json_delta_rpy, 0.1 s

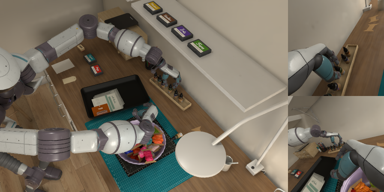R 759 251 168, -64 57 -52, 67 75 -1, 27, tips 21 25 153, 22 91 154, 9 54 93. L 881 553 78, 0 0 -100, -99 -17 0, 28, tips 21 -34 153, 34 -82 154, 9 -82 154. Camera 1001 -659 1359, -16 64 -76, 97 24 0

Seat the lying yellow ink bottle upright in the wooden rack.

{"left": {"position": {"x": -0.7, "y": -0.3, "z": 13.1}}}
